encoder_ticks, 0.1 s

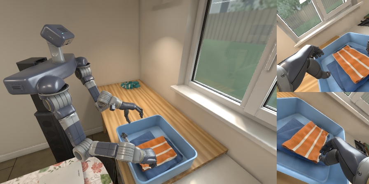R joints 39 31 -6 83 38 -92 -41, 515 -354 889, -1 15 -99, 94 35 4, 6, tips 15 37 124, 21 57 125, 4 58 125, -12 59 121, -28 61 109. L joints -44 40 -20 89 -36 -97 62, 471 -142 1011, 34 -11 -94, -93 -20 -31, 68, tips 15 -5 124, 21 -88 125, 4 -88 125, -12 -89 121, -28 -90 109. Torso joints 593. Base. Camera 440 -788 1542, 7 88 -46, 100 -8 0
2488,2404,1976,2995,2486,999,1579,6,15,37,124,21,57,125,4,58,125,-12,59,121,-28,61,109,1552,2509,1818,3063,1638,945,2751,68,15,-5,124,21,-88,125,4,-88,125,-12,-89,121,-28,-90,109,593,0,0,2048

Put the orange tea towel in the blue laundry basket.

2488,2398,1970,2999,2472,1005,1574,8,15,35,124,21,59,125,4,58,125,-12,59,121,-27,61,109,1568,2493,1808,3098,1628,940,2713,69,15,-5,124,21,-89,125,4,-88,125,-12,-89,121,-28,-90,109,593,0,0,2048
